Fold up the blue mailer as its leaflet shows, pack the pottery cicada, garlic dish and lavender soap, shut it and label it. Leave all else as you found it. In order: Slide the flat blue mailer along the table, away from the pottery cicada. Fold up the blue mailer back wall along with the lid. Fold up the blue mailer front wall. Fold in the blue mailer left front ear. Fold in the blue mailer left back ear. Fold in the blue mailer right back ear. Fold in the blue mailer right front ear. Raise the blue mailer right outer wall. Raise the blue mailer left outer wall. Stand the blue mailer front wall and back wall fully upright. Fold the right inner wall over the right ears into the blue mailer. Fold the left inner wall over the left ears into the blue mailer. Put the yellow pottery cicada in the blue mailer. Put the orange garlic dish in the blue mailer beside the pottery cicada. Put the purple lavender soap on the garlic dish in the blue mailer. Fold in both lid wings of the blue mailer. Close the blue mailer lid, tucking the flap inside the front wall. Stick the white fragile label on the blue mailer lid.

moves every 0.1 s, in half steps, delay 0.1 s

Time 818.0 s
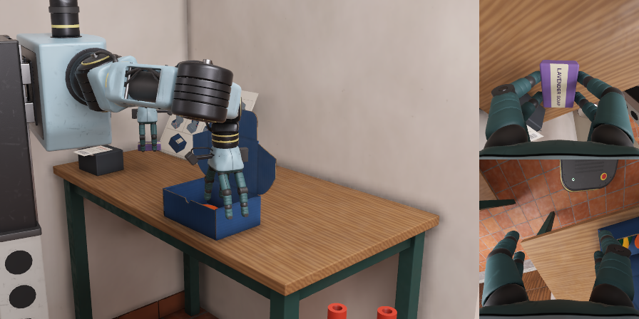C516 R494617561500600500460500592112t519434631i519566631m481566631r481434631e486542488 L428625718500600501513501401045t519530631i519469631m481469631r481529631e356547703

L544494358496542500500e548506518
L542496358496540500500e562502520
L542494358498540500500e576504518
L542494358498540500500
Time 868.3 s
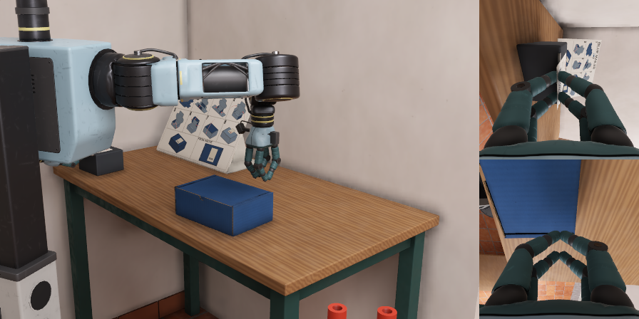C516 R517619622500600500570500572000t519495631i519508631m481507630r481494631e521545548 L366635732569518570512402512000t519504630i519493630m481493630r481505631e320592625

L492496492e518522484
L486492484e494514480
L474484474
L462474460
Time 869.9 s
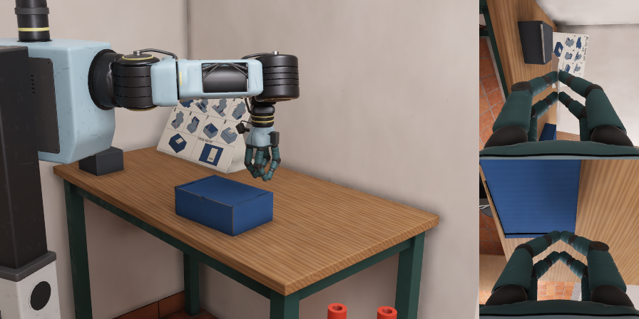C516 R517619622500600500570500572000t519495631i519508630m481507630r481493630e521545548 L358618701566518573513402513000t519504630i519493630m481493630r481505631e295590591

L606496436502494498500
Ri500496499 L606496436500494500500
L606496436500494500500t500489495i500518490
L604498436500494500500e512506530
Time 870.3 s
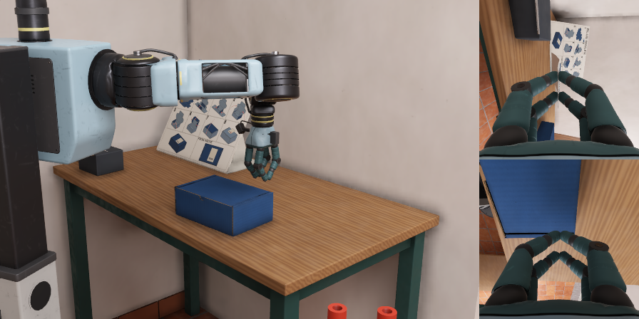C516 R517619622500600500570500572000t519495631i519508630m481507630r481493630e521545548 L376617690563518576512402513000t519504630i519493630m481493630r481505631e294589591

L604498436500494500500e528524524
L604498436500494500500e540538518
Rm500496499 L606496436500494500500
L606498436500494500500
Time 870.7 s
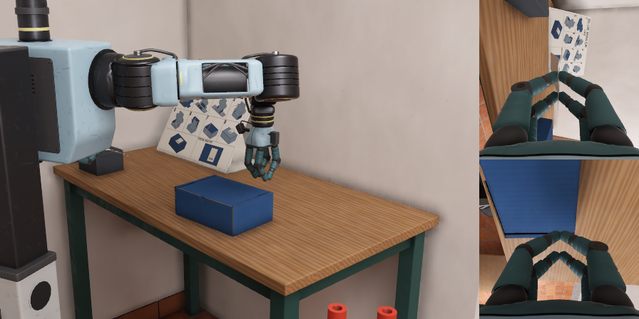C516 R517619622500600500570500572000t519495631i519508631m481507630r481493630e521545548 L394617680559517579511402514000t519505631i519493630m481493630r481505631e297592595

L606496436500494500500
L606496436500494500500
L606496436500494500500
L606496436500494500500
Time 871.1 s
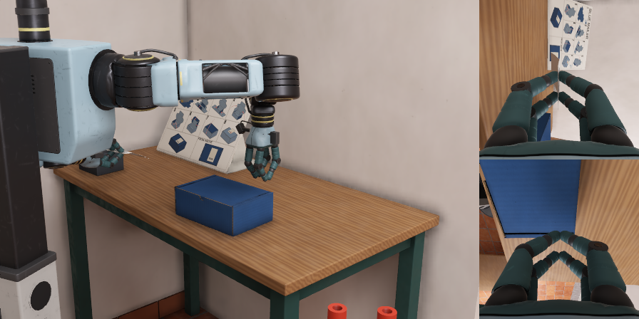C516 R517619622500600500570500572000t519495631i519508631m481506630r481493631e521545548 L412617670555518581510402514000t519505631i519493630m481493630r481505631e310602595

L604496436500494500500
L604496436500494500500
L604496436500494500500
L606496436500494500500
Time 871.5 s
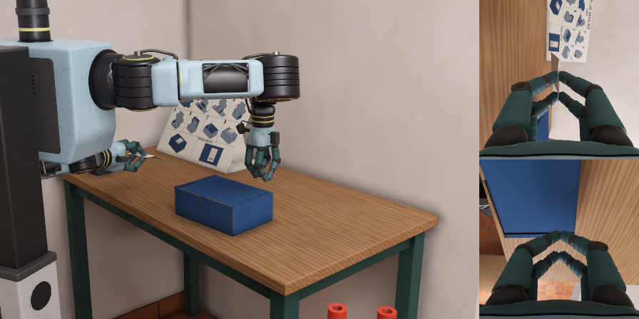C516 R517619622500600500570500572000t519495631i519508631m481506630r481493631e521545548 L430616659552518584510402514000t519505631i519493630m481493630r481505631e327610590

L606496436500494498500
L604496438500494498500
L604496438498494500500
L596496442498494500500
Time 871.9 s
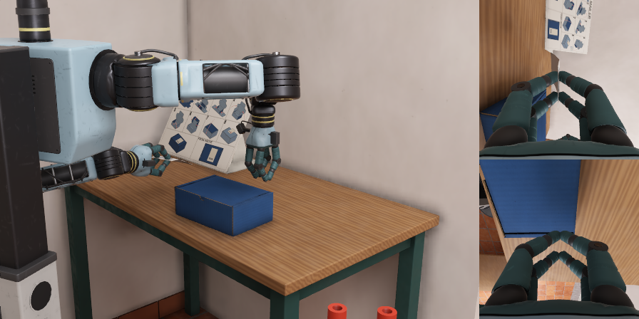C516 R517619622500600500570500572000t519495631i519508631m481506630r481493631e521545548 L449616649548517586509401515000t519505631i519493630m481493630r481505631e346613585

L564496458
L530498478500500500500
hold
Ri500497498
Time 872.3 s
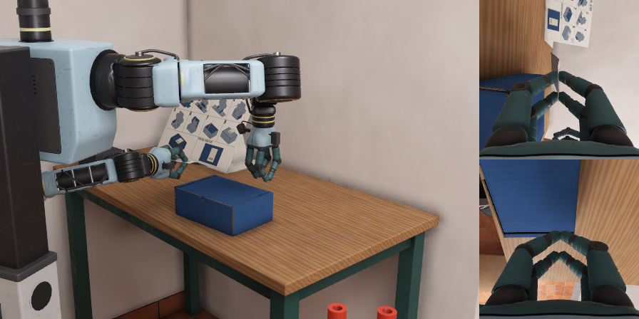C516 R518619622500600500570500572000t519495631i519508631m481506630r481493631e521545548 L460616643546518587509402515000t519505631i519493630m481493630r481505631e359612582

hold
L498498500
Rt500501499i500497499
hold
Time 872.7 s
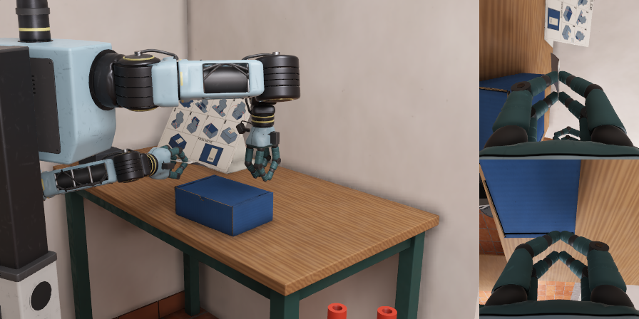C516 R517619622500600500570500572000t519495630i519508630m481506630r481493631e521545548 L460616643546518587509402515000t519505631i519493630m481493630r481505631e359612582

L496500502
Rt500502499
hold
L496498500
hold
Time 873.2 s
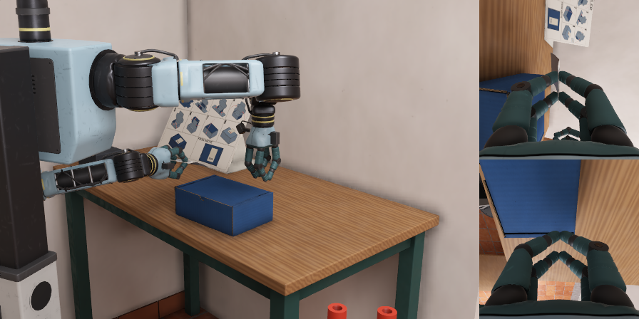C516 R517619622500600500570500572000t519495630i519508630m481506630r481493631e521545548 L459616643546518587509402515000t519505631i519493630m481493630r481505631e358612582

hold
Ri500496499
B500500495
B500500481
B500500462
B500501448
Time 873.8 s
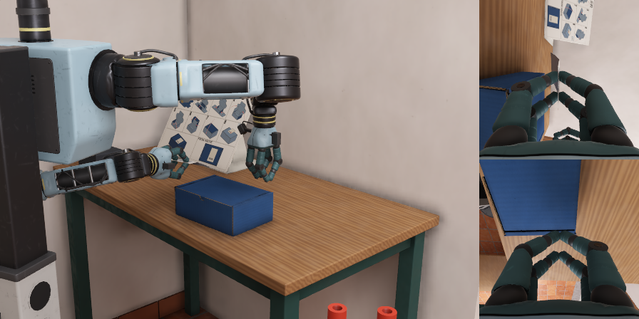C516 R519619620500600500571500570000t519495630i519508630m481506630r481493631e521545545 L462616642548518586509402515000t519505631i519493630m481493630r481505631e359612583

Lm500516491 B500501440
B500501440
B500500446
B500500458
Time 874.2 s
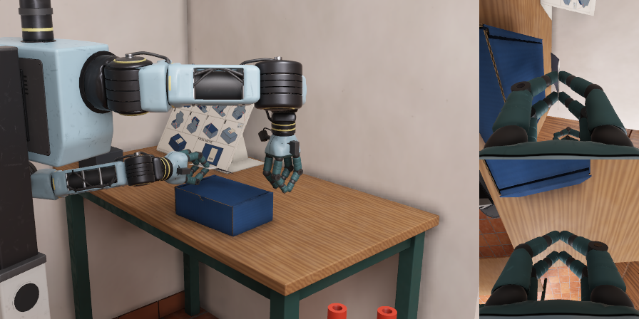C516 R530619597500600500582500557000t519495630i519508630m481506630r481493631e519545523 L477616628562518576512402513000t519505631i519493630m481493630r481505631e366612588

B500500475
hold
hold
hold
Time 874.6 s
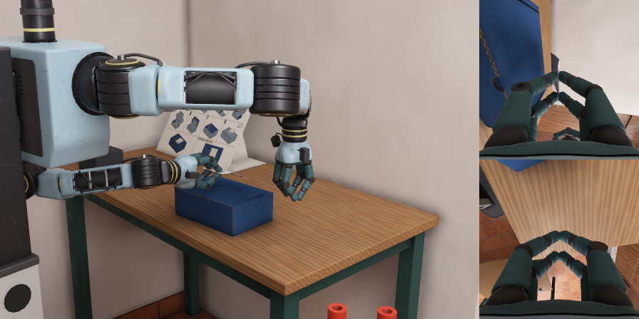C516 R534619585500600500587500550000t519495630i519508630m481506630r481493631e517545513 L484616621568518571513402512000t519505631i519493630m481493630r481504630e370612590

hold
hold
hold
Le506500526
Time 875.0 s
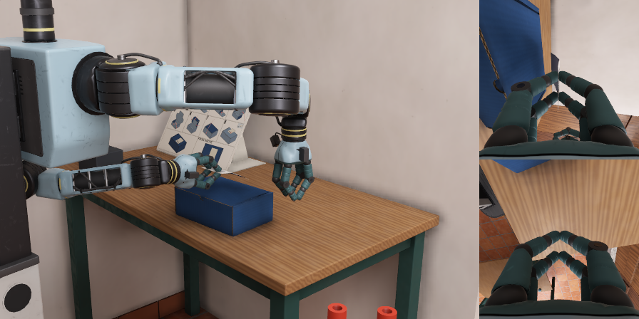C516 R534619585500600500587500550000t519495630i519508630m481506630r481493631e517545513 L484616621568518571513402512000t519505631i519493630m481493630r481504630e370612590

Le510498552
Le516494574
L500506502e518492570
L504522502e520492546
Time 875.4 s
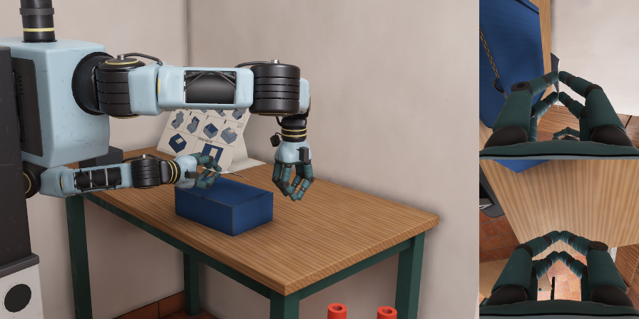C516 R534619585500600500587500550000t519495630i519508630m481506630r481493631e517545513 L484616621568518571513402512000t519505631i519493630m481493630r481504630e371612597

L510534500498500502500
Ri500497498 L510538498492500508500
R490500510500498500500 L506532498484500514500
R472502540500494500500 L500524498476500522500
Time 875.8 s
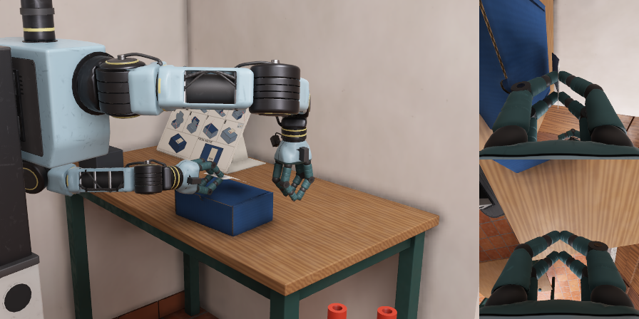C516 R534619585500600500587500550000t519495630i519508630m481506630r481493631e517545513 L486621621568519571514402514000t519505631i519493630m481493630r481504630e374611603

R454504570500488500500i500497499 L496520498470500528500
R442506588500486500500m500497498 L496516500468500530500
R438508594500486500500 L500512502466500532500e530492496
R436508594500486500500 L502508504466500532500e538488506
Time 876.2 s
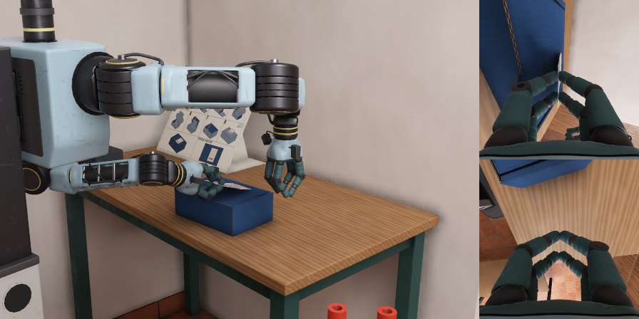C516 R528620595500600500584500555000t519495630i519508630m481506630r481493631e517545522 L486625621563540566528408528000t519505631i519493630m481493630r481504630e376611600

R438506594502484500500m500497499 L504504504470500528500e540486514
R438506594502484500500 L502502502482500518500
R436506594502484498500
R436508592502484498500
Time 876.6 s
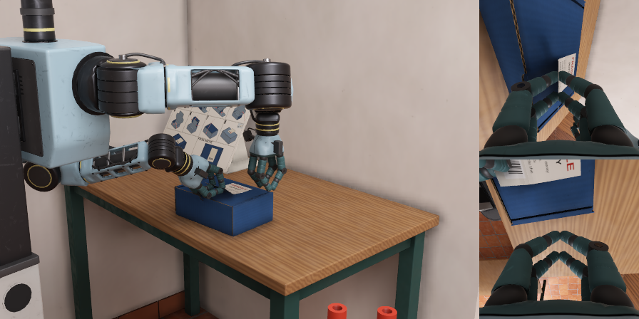C516 R518622611500600500579501562000t519495630i519508630m481507630r481493631e515547537 L486627621555560558542420543000t519505631i519494630m481493630r481504630e382609601

R436508592502484500500
R438508592502486500500
R442512586502488500500
R450524568502490498500
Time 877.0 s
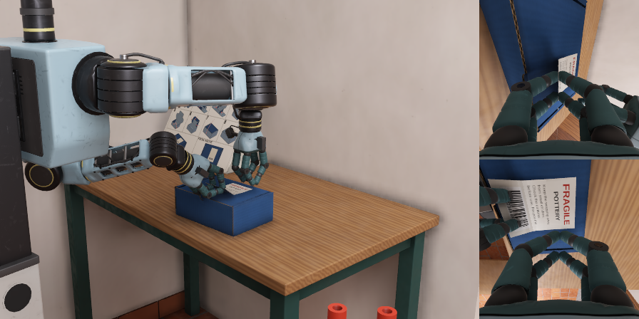C516 R508623627500600500573501569000t519495630i519508630m481507630r481493631e508550552 L486627621555561557543421544000t519505631i519494630m481493630r481504631e382609601

R462536544
R478538522502496498500 Lt500488494i500518489m500515492
R490532508
hold
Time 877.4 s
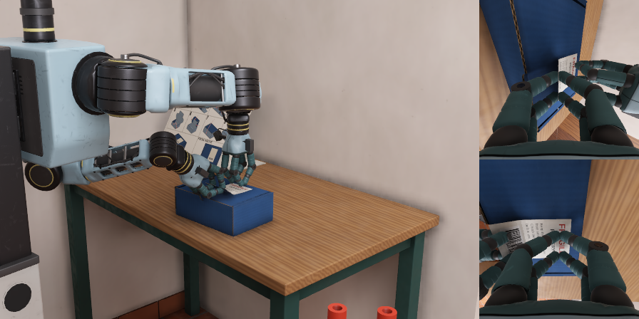C516 R501629636500600500569500572000t519495630i519508630m481507630r481493631e501553562 L486627621555561557542421544000t519505631i519494630m481493630r481504630e382609601

R498508498500500500500t500503499i500495498m500495498r500505498
Rt500508496i500487494m500488494r500512494
Rt500512494i500481490m500482490r500518490
Ri500482491r500518491
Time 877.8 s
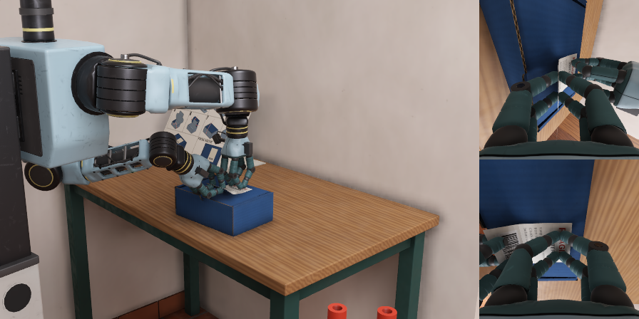C516 R501630636500600500569500572000t519495630i519508630m481506630r481494630e500554563 L486627621555561557542421544000t519505631i519494630m481493630r481505631e382609602

Rt500512495m500483491 Lt500490495i500516492m500513494r500485492
L498498500t500496498i500507497m500506498r500493497
Rt500512495i500481491 L498496500t500501500i500499500m500499500r500501500
L498494500t500503500i500497500m500497500r500503500
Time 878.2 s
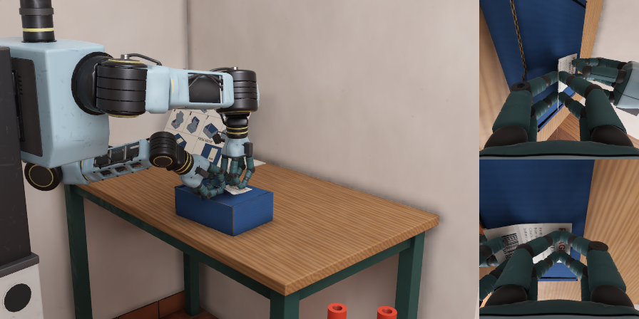C516 R501630636500600500569500572000t519497630i519507630m481505630r481495630e500554563 L486627621555561557542421544000t519505631i519493630m481493630r481505631e382609602

Ri500481491 L498494500t500505500i500495500m500496500r500505500e504496514
L498494500t500516500i500484500m500485500r500516500
L498494500t500515500i500480500m500485500r500516500
L498492500i500480500m500490500r500512500
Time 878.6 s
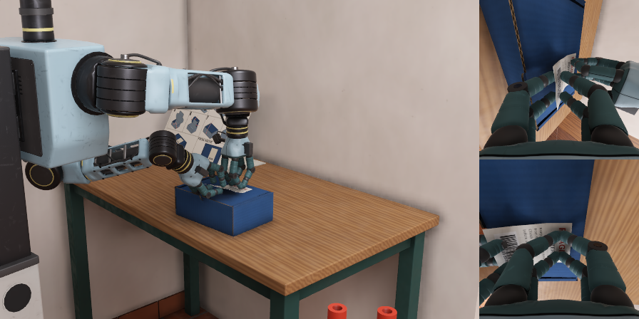C516 R501630636500600501569500572000t519497630i519507630m481505630r481495630e500554563 L486626621555561557542421544009t519512631i519487630m481487631r481511631e383608603

L496492498498500502500i500485499
L494492496i500489499
L492492494
L490494492
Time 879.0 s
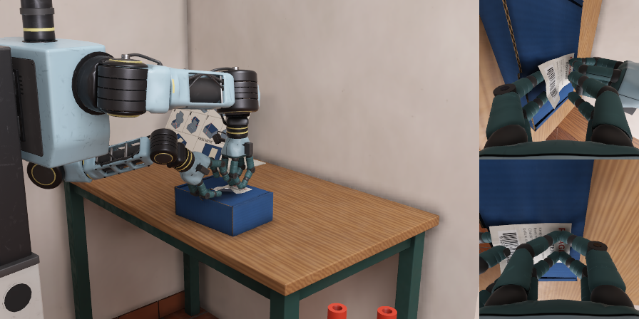C516 R501630637500600500569500572000t519496630i519507630m481505630r481495630e500554562 L487626622555561557543421544035t519522631i519471631m481477631r481523631e383608604

L486496488i500495500
L484498486i500507501m500499500
L484498484i500510501
L482496480i500510501
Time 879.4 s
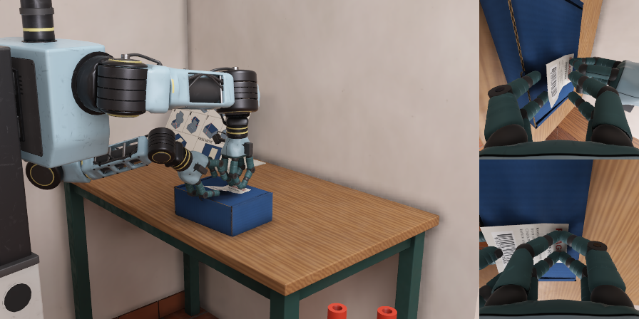C516 R500630637500600500569500572000t519496630i519507630m481505630r481495630e500554563 L485625621554562557543421544040t519523631i519467630m481478631r481523631e382609603

L476496474m500499500
L468490468i500503500
L460484464
R498494496 L442470482
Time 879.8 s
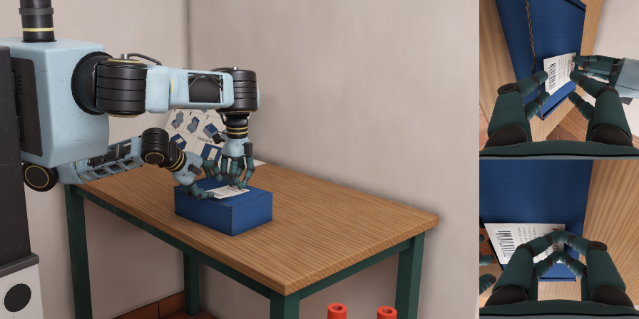C516 R500630637500600501569500572000t519496630i519507630m481505630r481495630e500554563 L481624616554562557543421544030t519523631i519476631m481477631r481523631e379610602

R496480494 L422456506
R486476484 L408446532
R470478470t500512494 L402442540
R464494462 L424454532
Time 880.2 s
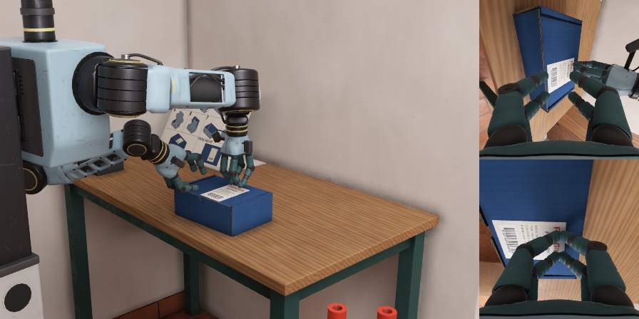C516 R500628636500600500569500572000t519497630i519507630m481505630r481495630e501553562 L470618616555562556543422545030t519523631i519477631m481477631r481523631e371612603

R466508464e516492480 L456474518
R478518476
R488522486
R496520494t500510494i500483491m500485492r500515492
